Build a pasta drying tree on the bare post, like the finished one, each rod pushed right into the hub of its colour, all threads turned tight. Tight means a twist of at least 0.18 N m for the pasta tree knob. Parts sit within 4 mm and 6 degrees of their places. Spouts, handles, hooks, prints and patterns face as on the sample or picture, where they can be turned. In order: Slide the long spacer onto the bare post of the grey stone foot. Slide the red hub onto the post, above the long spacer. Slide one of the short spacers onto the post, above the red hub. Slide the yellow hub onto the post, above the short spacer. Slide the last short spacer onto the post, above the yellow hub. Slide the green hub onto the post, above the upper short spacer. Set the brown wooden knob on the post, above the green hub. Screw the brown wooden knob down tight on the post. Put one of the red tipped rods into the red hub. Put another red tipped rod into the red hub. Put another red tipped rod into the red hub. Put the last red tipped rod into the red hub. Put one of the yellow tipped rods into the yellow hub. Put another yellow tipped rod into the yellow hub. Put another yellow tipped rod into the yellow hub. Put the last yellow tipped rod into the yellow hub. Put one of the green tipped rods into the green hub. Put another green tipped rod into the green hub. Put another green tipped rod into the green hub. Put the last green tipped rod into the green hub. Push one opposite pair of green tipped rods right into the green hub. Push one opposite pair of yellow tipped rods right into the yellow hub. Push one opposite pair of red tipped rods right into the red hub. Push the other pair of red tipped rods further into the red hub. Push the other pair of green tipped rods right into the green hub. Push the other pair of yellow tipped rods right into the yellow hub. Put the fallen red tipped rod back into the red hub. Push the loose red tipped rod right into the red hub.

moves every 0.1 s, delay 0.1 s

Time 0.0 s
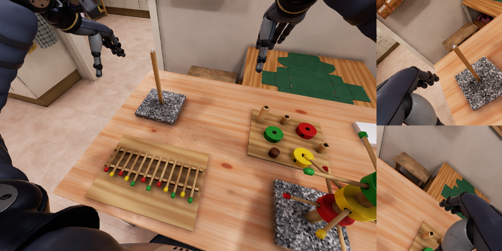C550 R547554355500600500530500595096t515488623i521606624m504606625r487607622l472604602e601536289 L441567369500600500470500405096t515512623i521394624m504394625r487393622l472396602e383567306 E517551

hold
R500498500 L500498500
R500495500e500495500 L500495500e500495500
R500490500e500490500 L500490500e500489499
R500485499e501485500 L500485499e499484499
R500481499e500481500 L501481499e500481500
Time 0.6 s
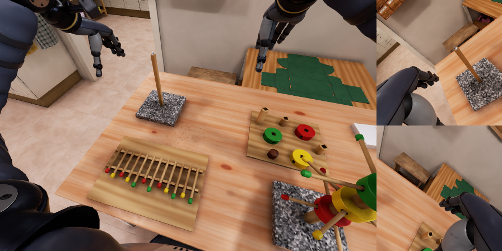C550 R546554355500600500530500595096t515488623i521606624m504606625r487607622l472604602e601537289 L441567369500600500470500405096t515512623i521394624m504394625r487393622l472396602e383568306 E517551

R501476500e500478500 L500477500e501479501
R500473500e499475500 L500473500e502477503
R500474500e499476500 L500474500e502477502
R500478499e500478500 L500478499e500478500
R500478500e500478500 L500478500e500478500
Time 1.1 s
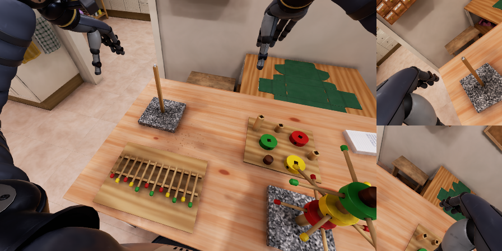C550 R547552355500600500530500595096t515488623i521606624m504606625r487607622l472604602e600537289 L441565369500600500470500405096t515512623i521394624m504394625r487393622l472396602e384568307 E517551

R500479500e500478500 L500478500e500478500
R500478500e500478500 L500478500e500478500
R500479500e500479500 L500479500e500479500
R500480500e500480500 L500480500e500479500
R500480499e500480500 L501480500e500480500
